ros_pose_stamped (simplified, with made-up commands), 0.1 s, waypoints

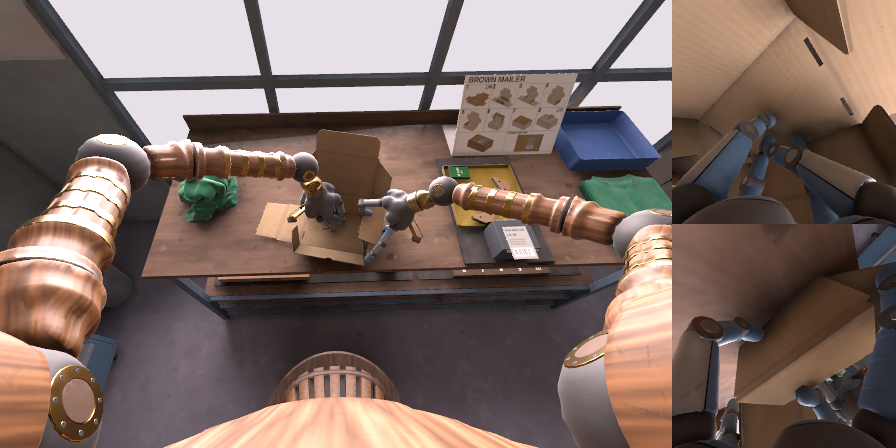R 626 -126 55, 12 68 -72, 9 72 69, 67, tips 0 -52 174, 141 -2 160, 0 34 131, -131 6 168. L 647 0 28, -2 -25 -97, 12 96 -25, 0, tips 0 -28 160, 25 -7 187, -1 -37 190, -31 -3 187. Base. Head -2 59. Camera 102 -4 907, 52 -2 -86, -3 -100 0
right_pose: {position: {x: 0.6255, y: -0.1257, z: 0.0548}, orientation: {x: 0.067, y: 0.925, z: 0.371, w: 0.039}}
right_gripper: {position: 0.0670}
right_thumb: {thumb_x: 0.0000, thumb_y: -0.0521, thumb_z: 0.1740}
right_index: {index_x: 0.1414, index_y: -0.0020, index_z: 0.1599}
right_middle: {middle_x: 0.0003, middle_y: 0.0344, middle_z: 0.1309}
right_ring: {ring_x: -0.1305, ring_y: 0.0059, ring_z: 0.1681}
left_pose: {position: {x: 0.6470, y: -0.0004, z: 0.0283}, orientation: {x: -0.059, y: -0.990, z: 0.124, w: 0.001}}
left_gripper: {position: 0.0000}
left_thumb: {thumb_x: 0.0000, thumb_y: -0.0280, thumb_z: 0.1602}
left_index: {index_x: 0.0247, index_y: -0.0072, index_z: 0.1870}
left_middle: {middle_x: -0.0009, middle_y: -0.0367, middle_z: 0.1904}
left_ring: {ring_x: -0.0313, ring_y: -0.0035, ring_z: 0.1869}
base: {forward: 0.0000, left: 0.0000, turn_left: 0.000}
head: {pan: -0.031, tilt: 1.023}

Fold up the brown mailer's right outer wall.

right_pose: {position: {x: 0.6253, y: -0.1251, z: 0.0535}, orientation: {x: 0.063, y: 0.927, z: 0.369, w: 0.034}}
right_gripper: {position: 0.0631}
right_thumb: {thumb_x: 0.0000, thumb_y: -0.0483, thumb_z: 0.1711}
right_index: {index_x: 0.1392, index_y: -0.0010, index_z: 0.1610}
right_middle: {middle_x: 0.0004, middle_y: 0.0340, middle_z: 0.1336}
right_ring: {ring_x: -0.1223, ring_y: 0.0059, ring_z: 0.1732}
left_pose: {position: {x: 0.6426, y: -0.0006, z: 0.0156}, orientation: {x: -0.058, y: -0.991, z: 0.124, w: 0.008}}
left_thumb: {thumb_x: 0.0000, thumb_y: -0.0297, thumb_z: 0.1588}
left_index: {index_x: 0.0191, index_y: -0.0040, index_z: 0.1850}
left_middle: {middle_x: -0.0009, middle_y: -0.0338, middle_z: 0.1899}
left_ring: {ring_x: -0.0415, ring_y: 0.0010, ring_z: 0.1909}
base: {forward: -0.0002, left: 0.0001, turn_left: 0.001}
